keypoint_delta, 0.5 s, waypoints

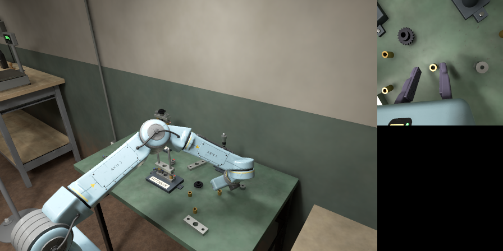R 112 717 817, -25 81 52, 90 -1 44, 40. Base. Camera 767, -2 47 88, 100 5 0

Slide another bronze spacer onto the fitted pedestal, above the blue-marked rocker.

R492527496510500505489500495 B500500500
